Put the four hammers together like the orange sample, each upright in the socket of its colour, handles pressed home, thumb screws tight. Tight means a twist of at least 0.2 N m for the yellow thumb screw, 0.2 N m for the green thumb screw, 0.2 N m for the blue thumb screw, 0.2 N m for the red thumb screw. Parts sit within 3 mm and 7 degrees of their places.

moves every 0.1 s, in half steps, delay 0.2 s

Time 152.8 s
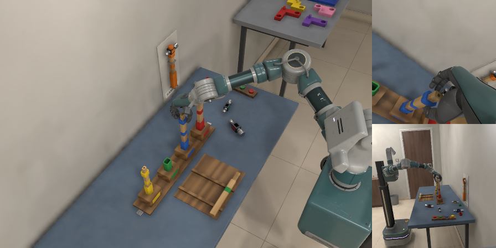C548 R483757497500600501417499556039t515520624i524573625m506574625r490541565l478539559e585691491

R543442482500558500500t500502500i500499500m500499500r500499501l500499500
R558466471499568498500t500507499i499496500m500497500r500500499l500500499e501454481
R566494461499572498500t500497501i500501501m500500501r500500501l500500501
R562518454500574500500t500498500
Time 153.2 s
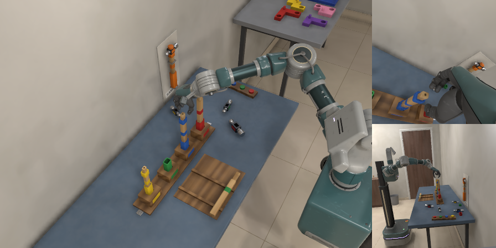C548 R489744494500600501438499578032t515524624i524571625m506572625r490540566l479539559e587682488

R553536450500574500500
R544544450499574498500
R538548450499574498500t500499500
R536552451499574498500e444516476
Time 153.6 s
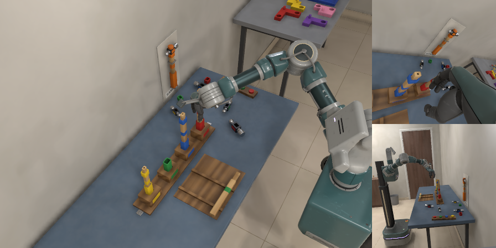C548 R501748485500600501486499599034t515523624i523572626m506571626r490540566l478539560e581679484

R534552451498574499500e446522478
R532552452498574499500e449530481
R530552452500574500500e454536486
R531554454500574500500e462538490
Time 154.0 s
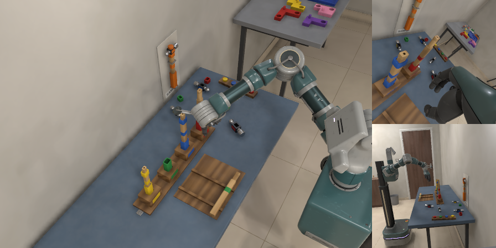C548 R508758476501600500539500592035t515522624i523572626m506571626r490540566l478539560e570683479

R531554454498574499500
R531552456495572497500
R532552458493572496500
R532554460488572495500
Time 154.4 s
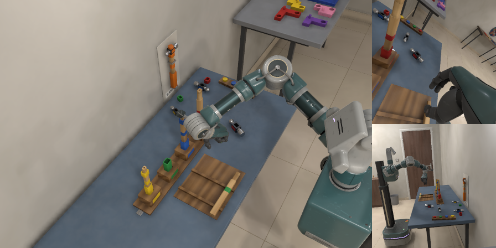C548 R516771465501600498584500554035t515522624i523572626m506571626r490540566l478539560e564691478

R532556460484572496500
R532556460481570499500
R535558461482570501500e537546535
R535564463480570503500e548544539
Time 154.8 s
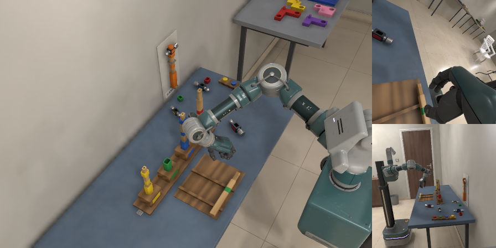C548 R522781458502599490599500511035t515522624i523572626m506571626r490540566l478539560e566702483

R533566468485566504500
R528564474489560505500
R517554481495546504500
R509538489497528503500
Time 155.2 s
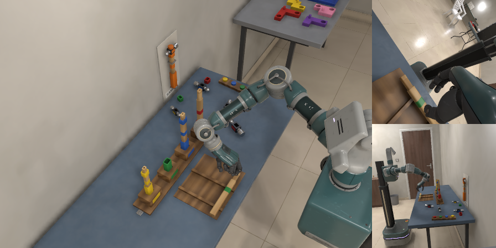C548 R528794450492598480593500462035t515522624i523572626m506571626r490540566l478539560e576711490

R503522495499514502500
R501510498
R501502498500500500500
hold
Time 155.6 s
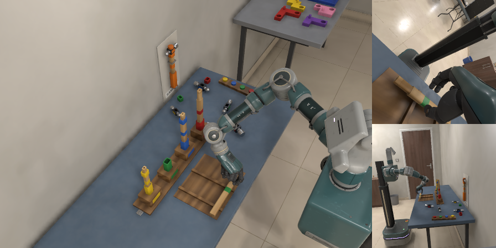C548 R530802448487597480584500445035t515522624i523572626m506571626r490540566l478539560e579714492

hold
R501514498
R503532497
R505544496
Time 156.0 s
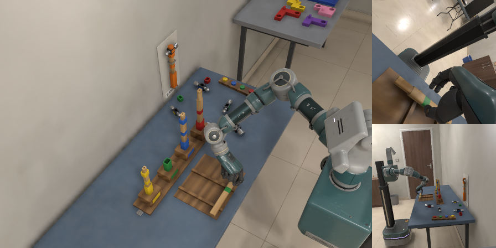C548 R530803448487597480584500445035t515522624i523572626m506571626r490540566l478539560e579715492

R503546497t500502500i500497499m500497499
R503538497t500504499i500496499m500498499r500500499l501500499
R501526498t501511498i500493498m500494498r500500498l501500498
Rt500501500i501500500m500500501r500501500l501500500
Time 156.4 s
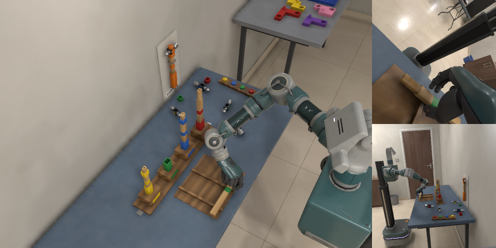C548 R531812448487597480584500446031t515524624i523569625m506570625r490540566l478539560e577720491

R501502498t501506499i500498500m500497500r500500499l500500499
Rt501507499i499497500m500497500r500500497l500500498
Rt501516496i499491498m500492497r500500497
Rt502522492i498488496m500488495r500500497l501500497
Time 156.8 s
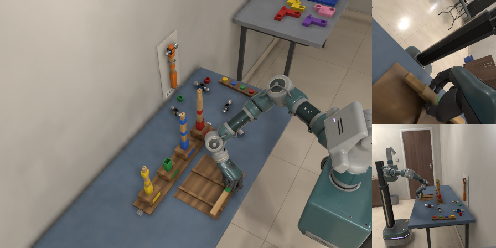C548 R531814448487597480584500445022t516530623i524567625m506567625r490540564l479539558e577721491

Rt502522492i499488496r500500497
Rt502523491i498487496m499488495l501501498
Rt502523492m499488496r500500497l500500498
Rl500500498
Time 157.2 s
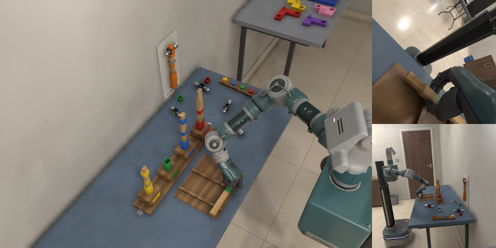C548 R531814448487597480584500445019t516531623i524565625m507565624r490540561l479539555e577721491

Rr500501497l500500498
R499492498
R499478498
R495456504505492496500t502523491r499501499l500501499
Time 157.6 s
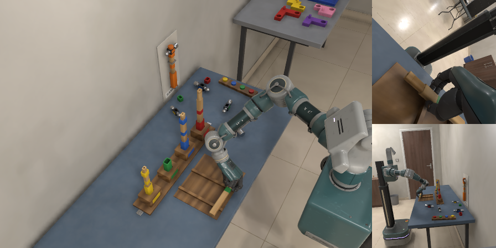C548 R531813448487597480584500446019t516531623i523565625m506565625r490541558l479540553e577721491

R485434513516478491500
R471420523527462486500e438436463
R461414532537454484500r500501499l500501499
R458416535544450486500
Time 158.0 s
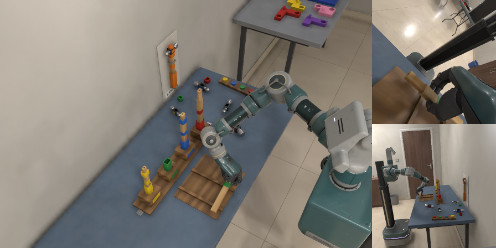C548 R528801452494599488591500459019t515531623i523565625m506565625r490541557l478541552e571712488

R457418533547448489500
R459422530548446493500
R458424528549446497500
R457428524551448503500
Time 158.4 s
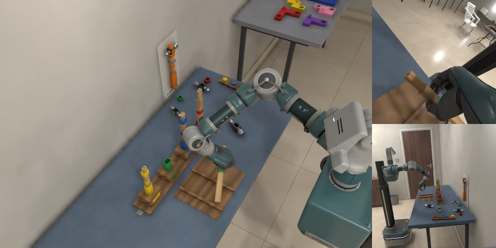C548 R519784460501598520600500495019t516532623i523566625m506565625r490542556l478541551e558698475

R453428519550448507500
R450432514547448512500e481442445
R446436509546448516500
R439442505545448521500e489468461
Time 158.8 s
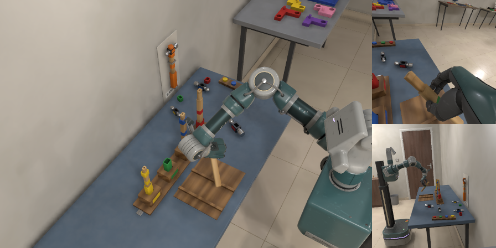C548 R508769466483585549594500533019t515532623i523565625m506565625r490542556l478541551e553686464

R432450500542450524500e491486475
R425458498539450529500e490502488
R416464498538450531500e491522507
R412474496534454534500e491546519
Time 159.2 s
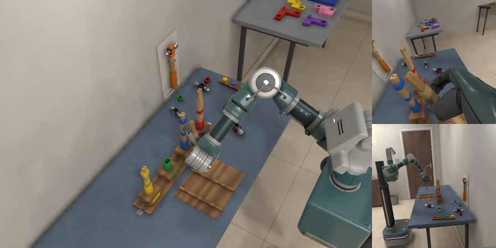C548 R492757468449562559576499566019t515532623i523565625m506565625r490542556l478541551e551681458

R410480498529462536500e485552513
R416490498524474533500e478544494
R431498496520486528500
R453510494514496519500
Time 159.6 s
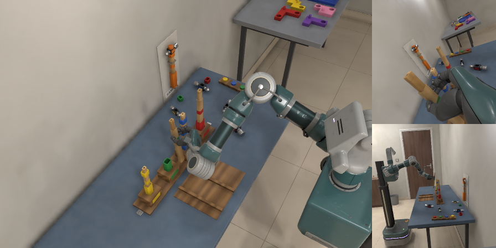C548 R473751467422534552555499584019t515532623i523565625m506565625r490542556l478541551e548689459

R479518498e486536494
R496518501e495530505
R502510501
R502502499501500502500
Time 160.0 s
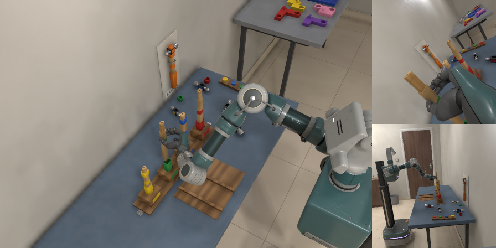C548 R466754467418525552554498584019t515532623i523566625m506565625r490542556l478541551e544696456

hold
hold
R503500497
R505502495499498498500
R505502495
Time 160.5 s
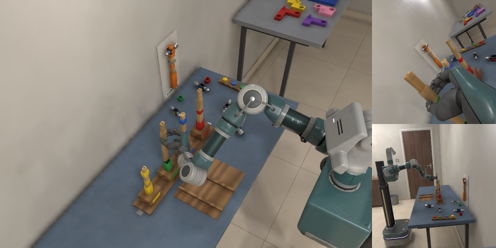C548 R466755467418524552554498584019t515532623i523566625m506565625r490542556l478541551e544697457

R505502495499498498500t501523492i499487497m499488495r500501499
R503502495
R501504498
R500506500
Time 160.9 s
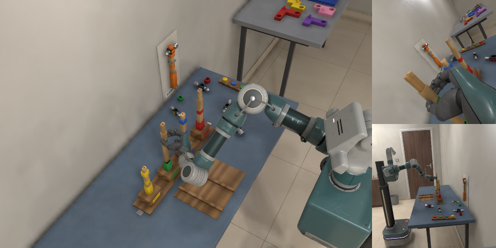C548 R467755466418525551552498585019t515531623i523565625m506565625r490543556l478541551e544696457

R500506500
R498504501
R498504501
R500506500
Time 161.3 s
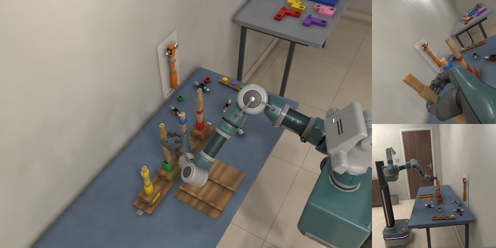C548 R467757467418525551552498585019t514531624i523565625m505565625r490543556l478541551e544697457

R501508498
R501510498
R499498498
hold
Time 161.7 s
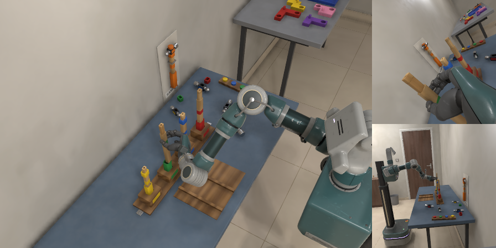C548 R466757467418525551552498585019t515531624i524565625m506565625r490543556l478541551e544698457

hold
hold
hold
hold
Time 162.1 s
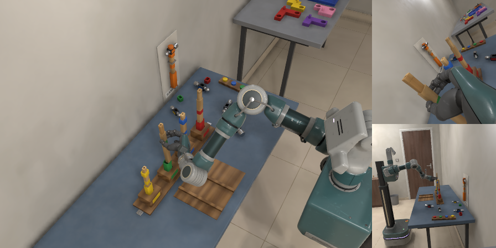C548 R466757467418525551552498585019t515531624i524565625m505565625r490543556l478541551e544698457

R501496498
R501492498
R501488498
R501486496
hold
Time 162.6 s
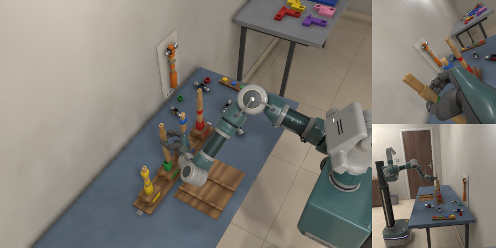C548 R466756467418526551552498585019t514531624i524565625m505565625r490543556l478541551e544697457

hold
Rt503524491
hold
hold
R503500497500500506500
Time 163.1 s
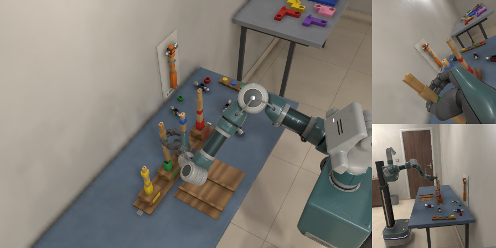C548 R466755467418525551552498585019t514531624i524565625m505565625r490543556l478541551e544696457

R505502496499502511500
R503504497498502507500
R501504496
R501504496
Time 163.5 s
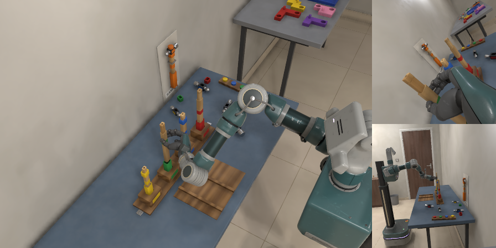C548 R467755467417522552553501585019t514531624i524565625m505565625r490543556l478541551e544697457

R501506498
R501506498
R501506498
R499504498
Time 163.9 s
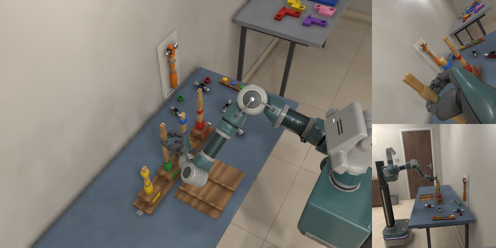C548 R467757467417522551553502585019t514531624i524565625m505565625r490543556l478541551e544698457

R499504498
R501504498
R501506498
R501508498
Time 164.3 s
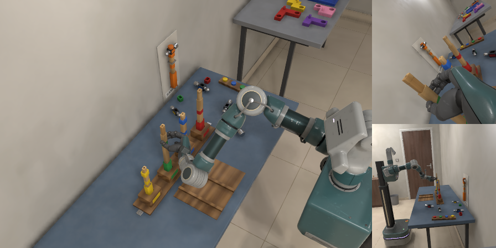C548 R467758467417522552553501585019t514531624i524565625m505565625r490543556l478541551e543699457

R501510498
hold
hold
hold
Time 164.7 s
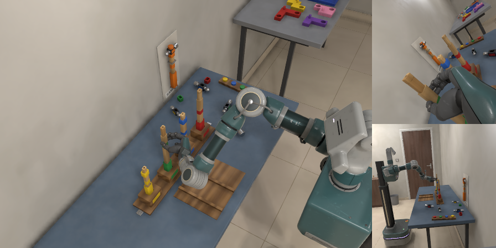C548 R467760467417522552553501585019t514531624i524565625m505565625r490543556l478541551e543700457

R501512498t506535483i498481493m500483493
R499526498t506538480i497479492m500481492e497532505
R499542498t506541478i497476490m499478490e496554509
R500548500
R502552499
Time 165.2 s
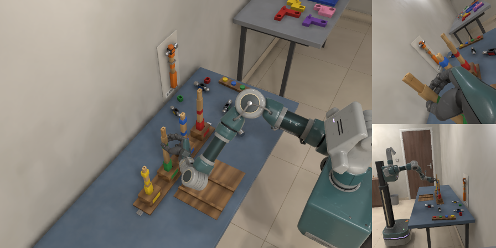C548 R466763466417522551553501585018t515532623i524565625m506566625r490543556l478541551e543706458

R501552498t507541478i493478491e495550497
R501544498
R501536498e504548505
R501528496i498476490m504479490e503536503
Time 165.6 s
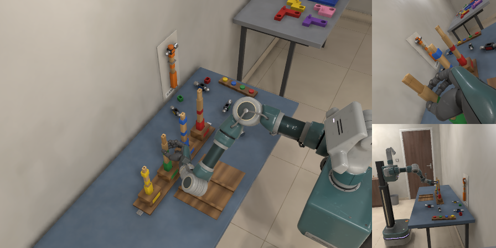C548 R467774467417522552553501585018t513531624i524564625m501564625r490543556l478541551e542716458

R501524498e499522496
R499522496e498514494
R499522496
R499524496
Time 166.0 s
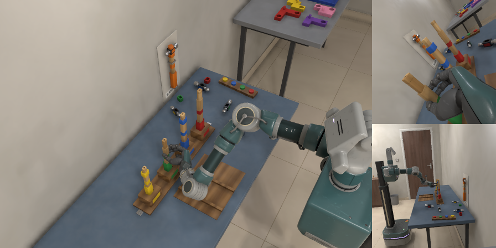C548 R467779467417521552553501585018t517531624i529563625m504564625r490543556l478541551e542721457

R499526496e502522499
Ri491478492m501478490e502524501
hold
hold
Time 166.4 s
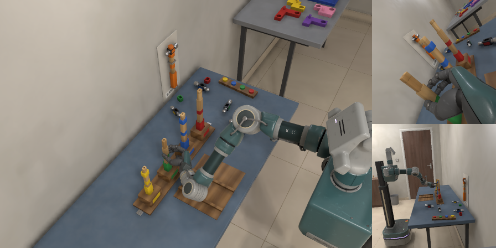C548 R467780467417520552553501585018t520531624i530564625m504564625r490543556l478541551e542723458

hold
R499508498498500499500t499532486i496482494m498483493
R501500498500500500500t499512497i499494498m499494498
R512496490t500499500i500501500m500501500
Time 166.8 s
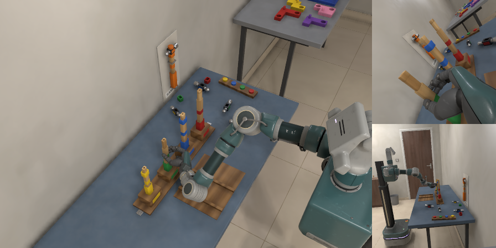C548 R467781467417521552554501584018t522531624i525565626m507565625r490543556l478541551e542723458

R524492483t500499500
R537482477497500497500t500499500i500502500m500502500
R544468479493500490500i500501500m500500499
R541438491485500475500t498496500i500504500m500504500r500499502l500499501
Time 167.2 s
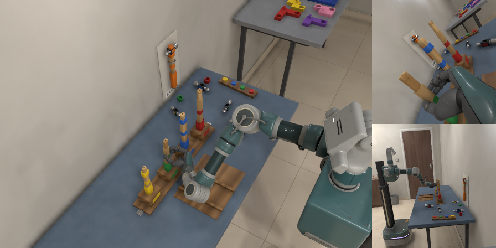C548 R472779464418523552553501585022t522529624i525567626m507566625r490543556l478541551e543721459

R535410505477500461500t496491500i499507500m500508500r500498506l501497503
R522390513470500452500t495492500m499506500r500499504l501498505
R510388514469500448500t496495500i499503499r500497504
R494398510471500454500t497498500r500499505
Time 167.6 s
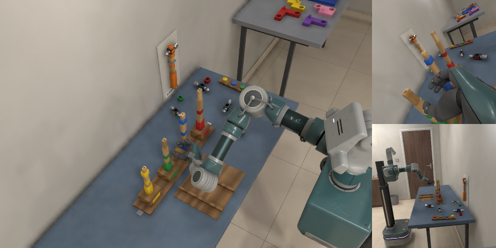C548 R478764465426549546553500584036t518522624i525573626m507573625r490541560l479539554e551703469

R483414507477498463500l500501503
R482440503485498475500
R486464502492500486500t499500500r500500502l500500502
R494484500l500500502
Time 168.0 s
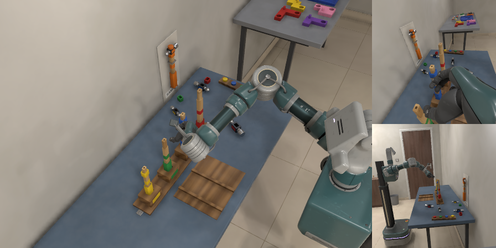C548 R476747466443574535553500585038t516521624i524573625m506573625r490540565l479540558e556691470

Rr500500501
Rl500500501
R501500498500500500500
hold
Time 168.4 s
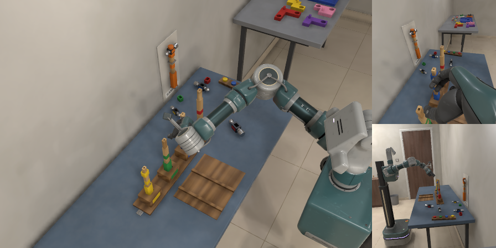C548 R476745467445576534553500585038t515521624i524573625m506573625r490540566l478540559e555690469

hold
B503496500
B508489500
R500500500 B515480500
B521471500
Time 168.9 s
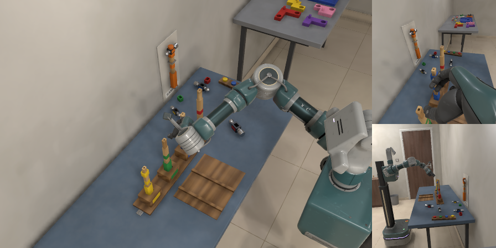C548 R475745469445576534553500585038t515521624i524573625m506573625r490540566l478540559e555690472

B526464500
B530458500
B533453500
B536448500
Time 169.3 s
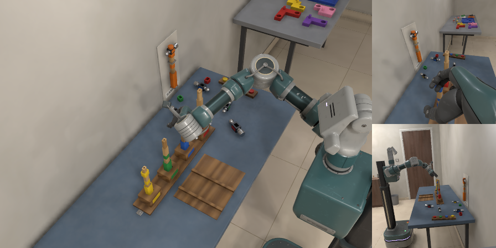C548 R475746486446577534553500585038t515521624i524573625m506573625r490540566l478540559e555690489

B539445500
B541443500
B541443500
B540444500
